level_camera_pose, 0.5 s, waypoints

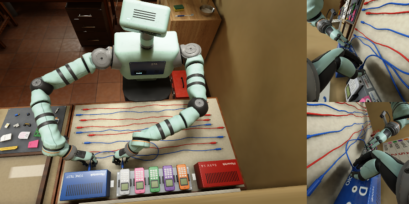R -275 841 145, 3 94 -35, 100 0 7, 17, tips 12 24 105, 20 53 105, 5 54 106. L -118 839 155, 3 94 -35, 100 0 8, 16, tips 13 -25 104, 19 -53 105, 6 -54 105. Base. Camera 892, 3 86 51, 100 -4 0
R431710286503594465600500507017t500500500i500500500m500500500 L470710289503594465600500508016t500500500i500500500m500500500 B500500500

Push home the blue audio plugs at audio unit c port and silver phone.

R431711289506574433600499508017i500502501 L470710292506574433600499508017i501499500
